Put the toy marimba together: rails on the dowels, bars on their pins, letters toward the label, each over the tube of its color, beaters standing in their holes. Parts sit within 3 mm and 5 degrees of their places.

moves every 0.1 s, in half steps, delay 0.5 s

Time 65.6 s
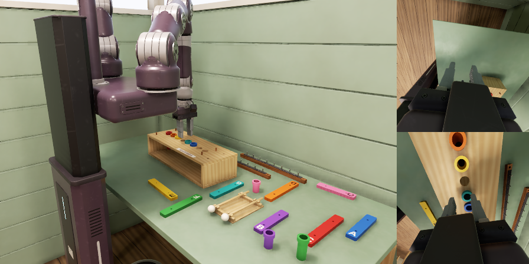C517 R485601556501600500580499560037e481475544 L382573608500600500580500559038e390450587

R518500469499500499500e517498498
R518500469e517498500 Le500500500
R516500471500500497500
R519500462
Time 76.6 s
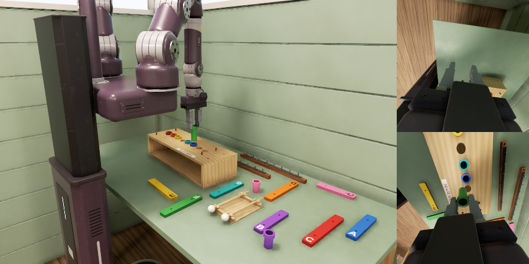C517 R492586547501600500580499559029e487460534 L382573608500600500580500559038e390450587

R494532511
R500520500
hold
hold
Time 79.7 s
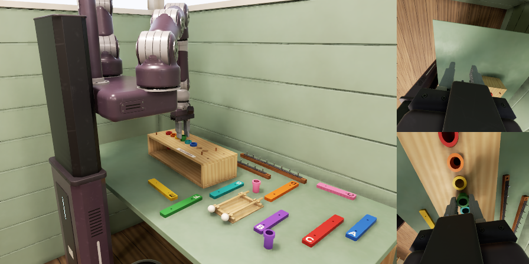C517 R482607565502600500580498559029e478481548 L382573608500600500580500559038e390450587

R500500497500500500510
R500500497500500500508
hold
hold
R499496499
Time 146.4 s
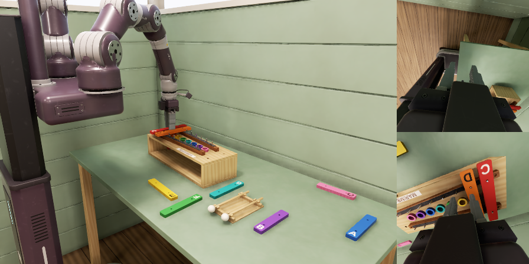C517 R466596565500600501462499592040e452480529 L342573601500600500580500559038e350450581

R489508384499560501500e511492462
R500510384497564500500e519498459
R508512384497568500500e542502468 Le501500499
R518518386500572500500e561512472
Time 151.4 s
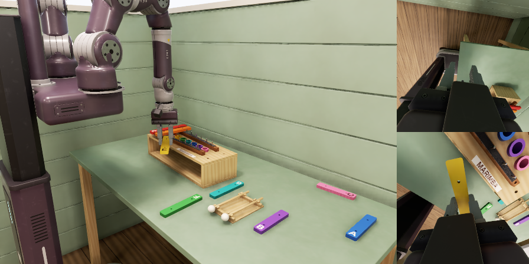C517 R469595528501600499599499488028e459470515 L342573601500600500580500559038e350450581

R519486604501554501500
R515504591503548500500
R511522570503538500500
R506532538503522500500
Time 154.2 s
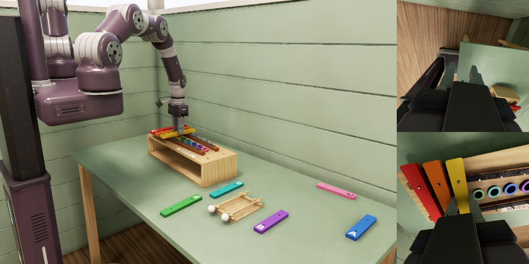C517 R476602573500600499559500420028e458491533 L342573601500600500580500559038e350450581

R499484499
R499474487
R502468465500498500500
R506470439
R506482411500496500500
R508494396500496500515
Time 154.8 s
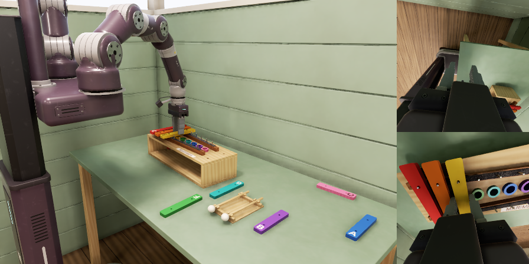C517 R477601573500600499559499420031e458490533 L342573601500600500580500559038e350450581

R508500390500496500500
R508504390
R507506391499496499500
R507506391
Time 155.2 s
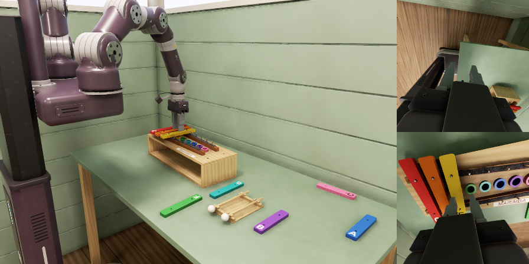C517 R477596564500600500561500420031e459480527 L342573601500600500580500559038e350450581

R508506390497496500500
R508506387497496500500
R508506387
R508506390499496499500
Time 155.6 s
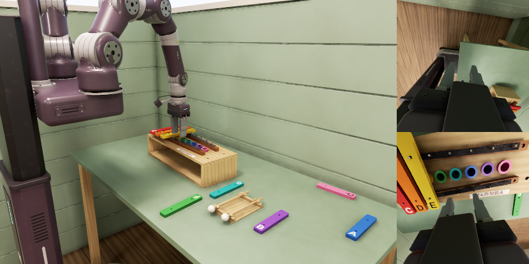C517 R479597538500600501563501423046e463474517 L342573601500600500580500559038e350450581

R508506390e523502426 Le499500501
R508506390499496501500
R510506391499496501500
R511508393
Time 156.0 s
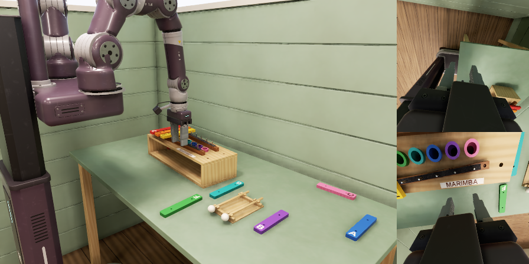C517 R481598515500600500565500424046e470472506 L342573601500600500580500559038e350450581

R511516396499496499500
R512534406
R512558425
R508578451496498498500
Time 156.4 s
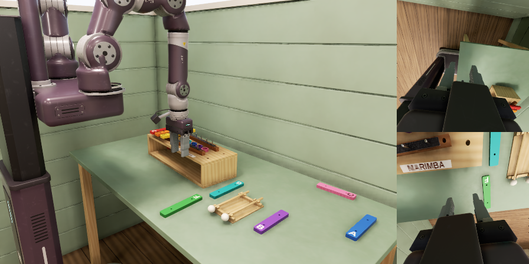C517 R482600492499600501568501426046e476473489 L342573601500600500580500559038e350450581

R506584478
R504574493
R503554500
R501532499
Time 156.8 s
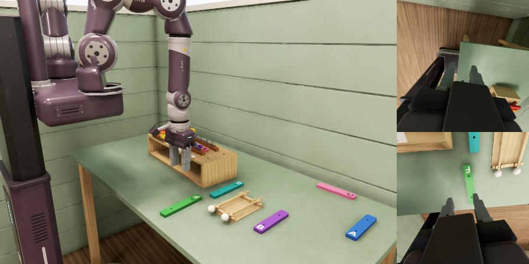C517 R483608473499600501569501428046e478481472 L342573601500600500580500559038e350450581

hold
R501502499
hold
hold
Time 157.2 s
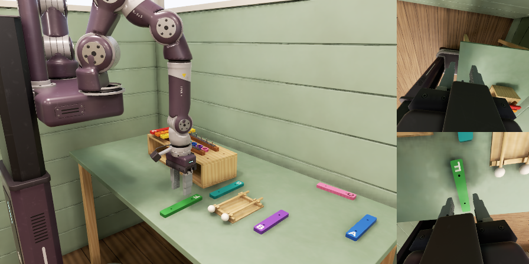C517 R483624470500600500570500428046e475497470 L342573601500600500580500559038e350450581

hold
R500514500501500501500
R499528501
R499534501
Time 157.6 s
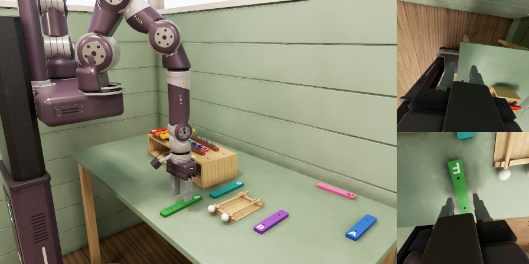C517 R484626470500600500570500428046e474499470 L342573601500600500580500559038e350450581

R500530503
R499518501
hold
hold
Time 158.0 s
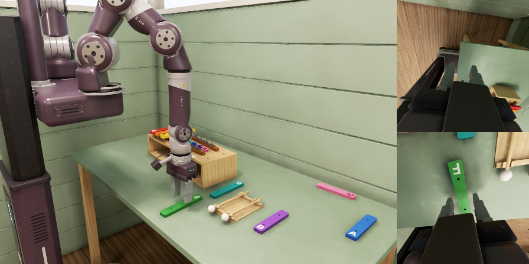C517 R484629470499600500570501428046e476502470 L342573601500600500580500559038e350450581

R501498499501500499460
R501498499500500500460
R500500500500500500460
R500500500500500500490
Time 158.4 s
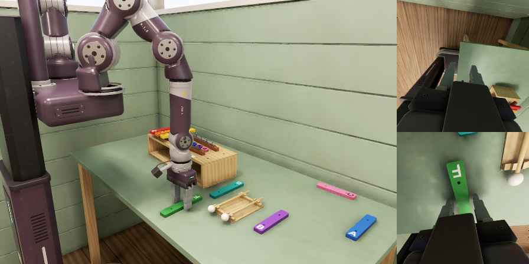C517 R483633470499600500570501428046e476506470 L342573601500600500580500559038e350450581

R499500499500500500490
R499498499500500500490
hold
hold
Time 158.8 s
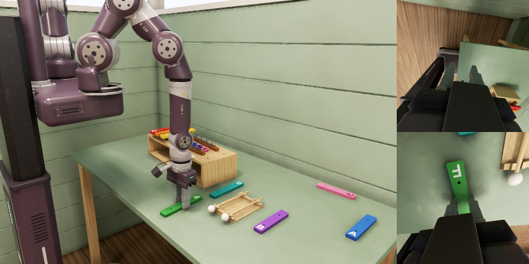C517 R484633471500600500570500428028e476506470 L342573601500600500580500559038e350450581

hold
hold
R500500500
hold
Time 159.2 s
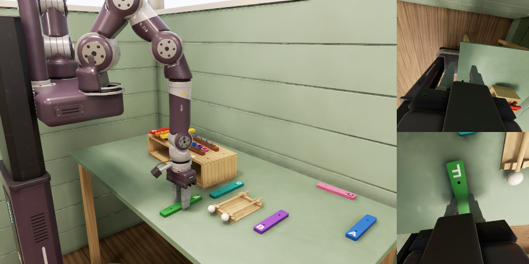C517 R483633471500600500570500428028e476506470 L342573601500600500580500559038e350450581

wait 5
Re513498502
R501496499e520496500
R500486497e518486502 Le500498503
R500472497e514472500 Le501500499
R499452499500490500500e513452502 Le503500497
R500432500500478500500
R498414507499466501500
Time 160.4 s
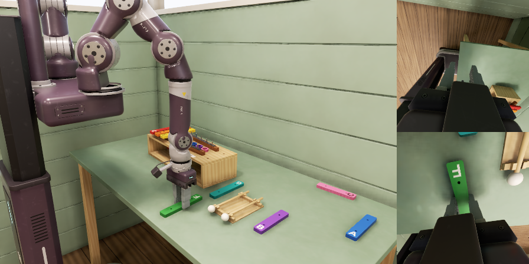C517 R483633471500600501570501428028e478506470 L342573601500600500580500559038e350449582

R497402517499454501500
R498404535500440500500
R497416552500430500500
R497438569499426501500
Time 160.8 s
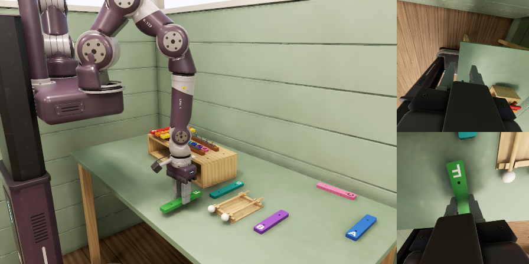C517 R484625470500600501573500432028e480496470 L342573601500600500580500559038e350450581

R498460579500424503500
R497476586501424501500
R495488590501424501500
R495490593501422501500e494494572
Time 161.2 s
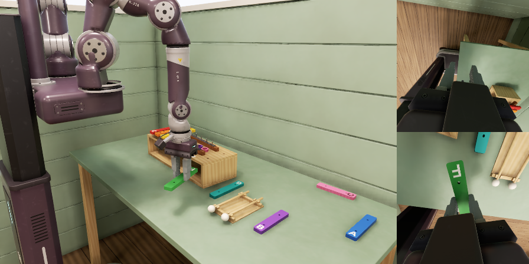C517 R484603478501600500595499470028e473476476 L342573601500600500580500559038e350450581

R495490593501422501500e480496563
R494488592503424500500e480496558
R495488593501424501500e477498555
R498488596501422501500e475502549
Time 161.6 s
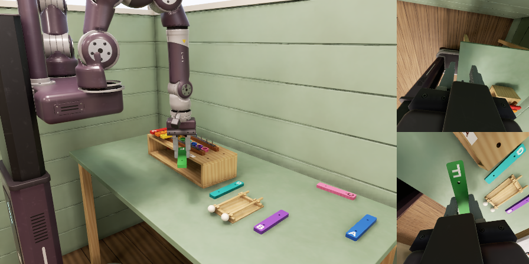C517 R484596496500600499597500525028e474470492 L342573601500600500580500559038e350450581

R498488596501422501500e476504545
R496486595501424501500e478508540 Le497498503
R498486593503424500500
R498486593503424500500
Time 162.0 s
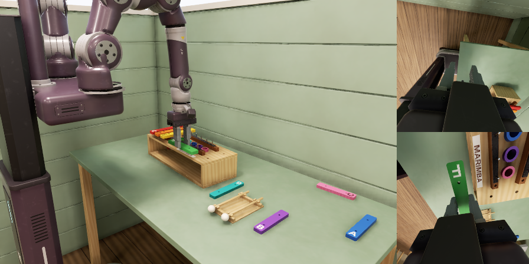C517 R483594516500600499568501574028e469469504 L342573601500600500580500559038e350450581

R498488593501424501500
R498488593501424501500
R498492590503424500500
R498508579503434500500
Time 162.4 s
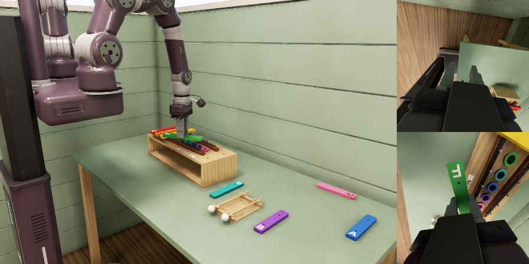C517 R483591536500600499517501599028e464471513 L342573601500600500580500559038e350450581

R499526562503448500500
R499534534501472499500
R501532510501490499500
R501518499
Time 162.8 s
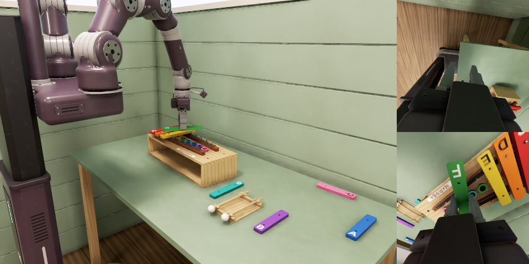C517 R482589556500600499462501592028e461475522 L342573601500600500580500559038e350450581

hold
hold
hold
R497506497
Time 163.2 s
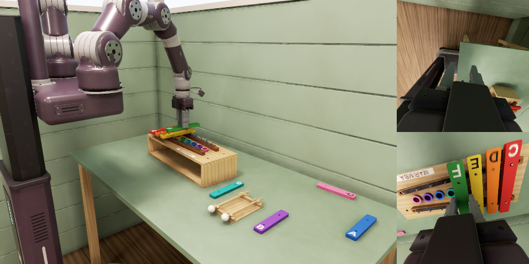C517 R482595565500600499441501580028e461484528 L342573601500600500580500559038e350450581

R497510497
R497510497
R500508497
R500510497
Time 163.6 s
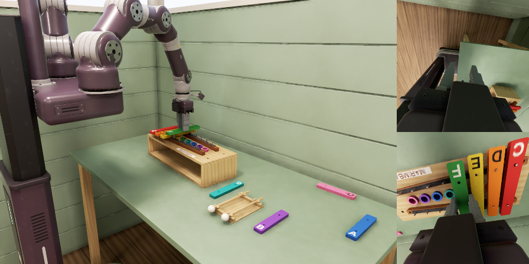C517 R482596565500600499440501580028e461484528 L342573601500600500580500559038e350450581

R500510497
R500506497
R502504496
R502506496
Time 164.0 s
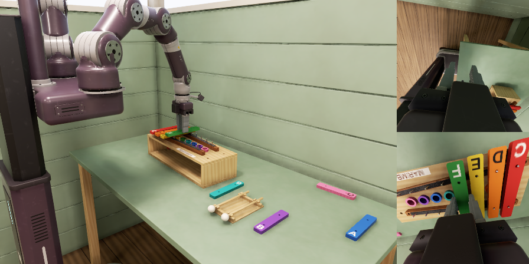C517 R482599565500600499440501580028e461486528 L342573601500600500580500559038e350450581

R500508497
R499506499
R499504499
hold
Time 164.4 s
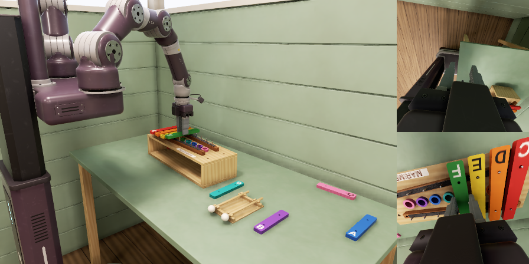C517 R482601565500600499440501580028e461488529 L342573601500600500580500559038e350450581

hold
R499500499500500500510
R499500499500500500503
R499496499
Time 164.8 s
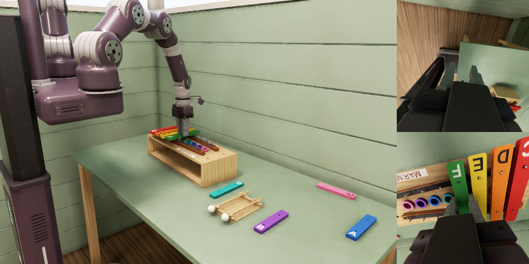C517 R482602565500600499440501580028e461489529 L342573601500600500580500559038e350450581

R499486499
R503476494501502499500
R514468486500518500500
R529468478501536501500
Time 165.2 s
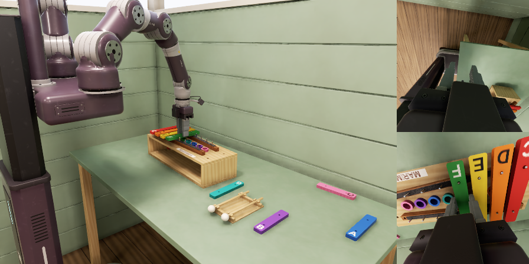C517 R482603565500600499440501580031e461489529 L342573601500600500580500559038e350450581

R545478469501554501500
R556490463500568500518
R559498460499574499500
R558502459499574499500
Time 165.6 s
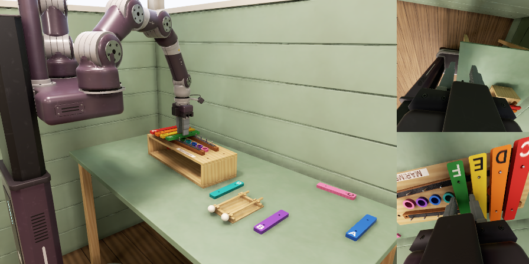C517 R483598564500600499445501583031e462485528 L342573601500600500580500559038e350450581

R556504457500572500500
R556504457500572500500
R553502455500572500500
R548502452500574500500
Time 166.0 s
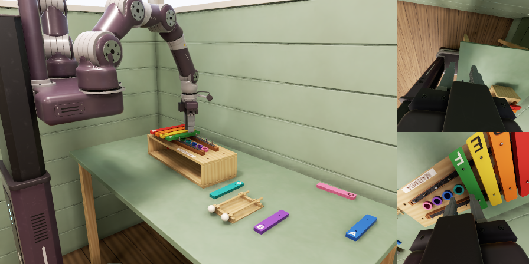C517 R494596557500600500489500599049e468483523 L342573601500600500580500559038e350450581

R544504447499574499500
R539504446499572499500
R535504441500572500500
R533504439500574500500
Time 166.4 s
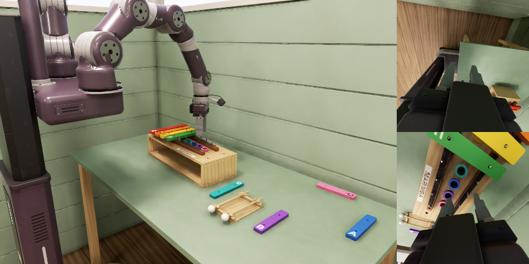C517 R505597549499600500536500593049e476485517 L342573601500600500580500559038e350450581

R528504434499572499500
R523504431499572499500
R519504427500574500500
R516504424500572500500
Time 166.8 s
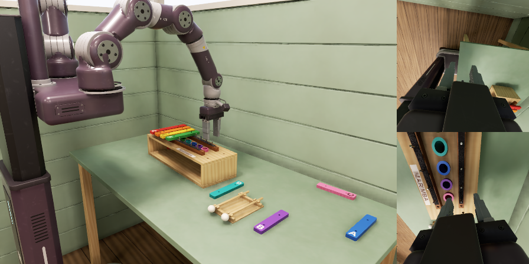C517 R515598537499600500584500554049e482485511 L342573601500600500580500559038e350450581

R515504423500572500500
R513506424500574500500
R515514423500574500500
R513528424499570501500
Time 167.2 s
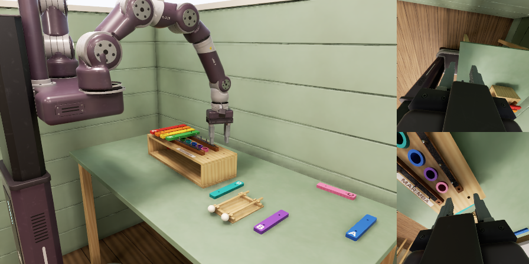C517 R520599522500600500600500502049e486484503 L342573601500600500580500559038e350450581

R509554439499556501500
R507576458499540499500
R503586477499522499500
R500582492
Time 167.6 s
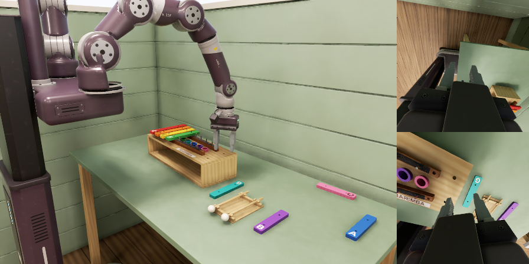C517 R523601508500600501589500455049e490484493 L342573601500600500580500559038e350450581

R499562499
R500540500
R499518501
R497504500
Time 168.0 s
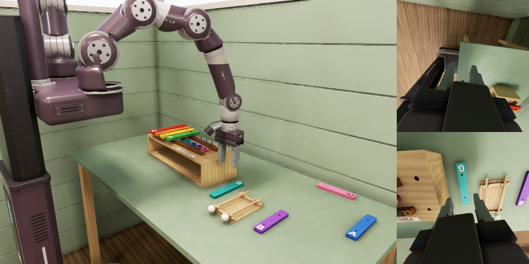C517 R525614497499600500566500425049e496496488 L342573601500600500580500559038e350450581

hold
hold
R501512499
R500526497501498499500
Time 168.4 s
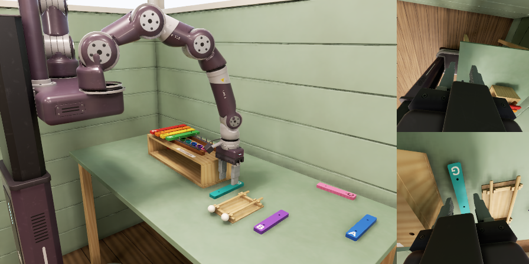C517 R525626496499600500565500424049e497505489 L342573601500600500580500559038e350450581

R500532497
R502530496
R500518497
hold
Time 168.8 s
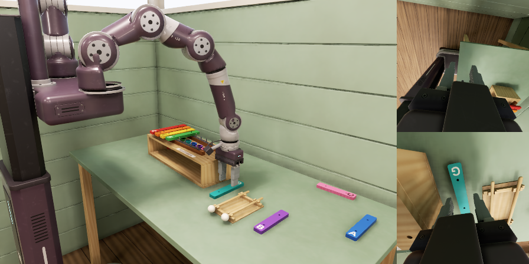C517 R525628496500600500565500424049e497506489 L342573601500600500580500559038e350450581

hold
R499498499500500500460
R499498499500500500460
R499498499500500500460
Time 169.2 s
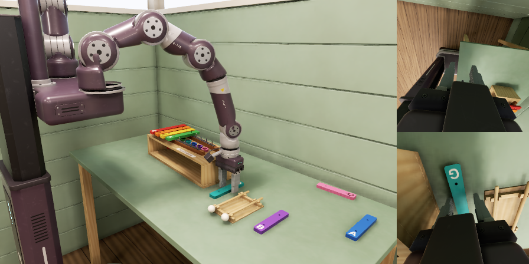C517 R525633496500600500566500425049e497512488 L342573601500600500580500559038e350450581

R499500499500500500490
R499500499500500500490
R499498499500500500490
hold
hold
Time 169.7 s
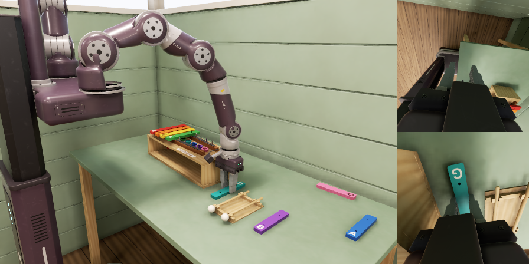C517 R525633496500600500566500425028e497512488 L342573601500600500580500559038e350450581

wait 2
R499486499
R499470499501498499500
R501450499501488499500
R499432499500476500500
R499412499499466501500
R499398501499458501500
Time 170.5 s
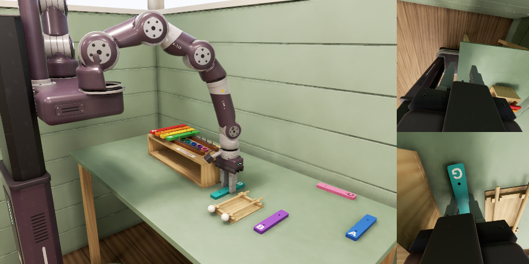C517 R525633496500600500566500425028e497511488 L342573601500600500580500559038e350450581

R494392506499448501500
R488396514499440501500
R481410526499432501500
R475432538499428501500
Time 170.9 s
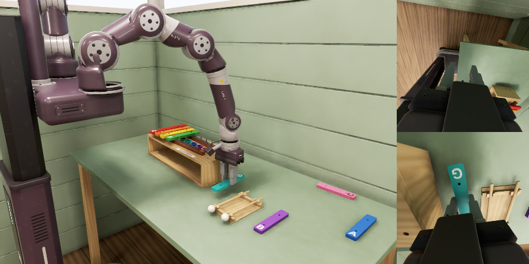C517 R525621496501600501575500433028e496498488 L342573601500600500580500559038e350450581

R469456546499426501500
R465474553499424501500
R462488559500424500500
R462498561501426501500
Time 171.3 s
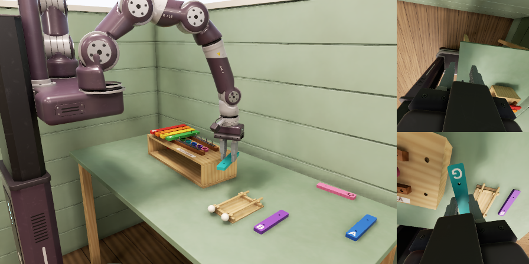C517 R523597499501600500597499474028e490479489 L342573601500600500580500559038e350450581

R460502563501426501500
R459502561501424501500
R459502561500424500500
R460500563500424500500
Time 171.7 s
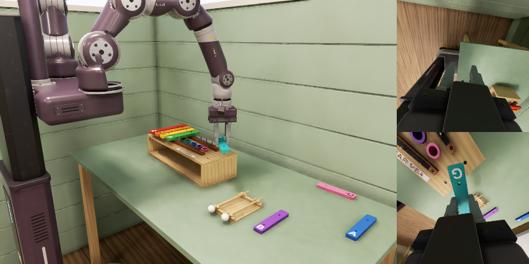C517 R517591509501600499597499523028e483473495 L342573601500600500580500559038e350450581

R460500563501426501500
R459502561503426500500
R459502561503426500500
R460500560501426501500
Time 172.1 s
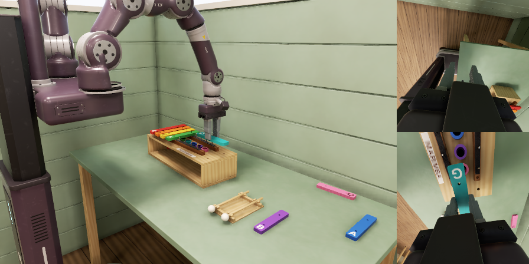C517 R508591524500600499565500576028e478474504 L342573601500600500580500559038e350450581

R462500561501426501500
R460502563503426500500
R460504560503428500500
R466504554501434501500
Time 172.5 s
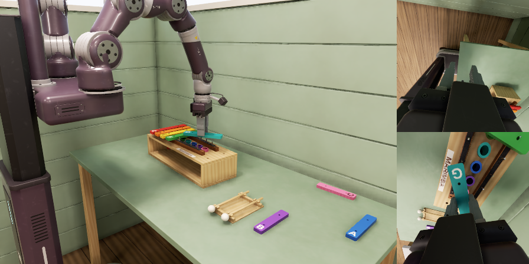C517 R499592538500600499514500599028e473475512 L342573601500600500580500559038e350450581

R477516536500454500500
R488524517501478499500
R497516503503492500500
R500504497
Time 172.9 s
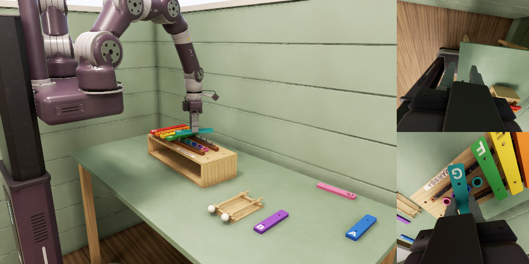C517 R491592551500600500460500592028e467478520 L342573601500600500580500559038e350450581

hold
hold
R499504499
R497508500
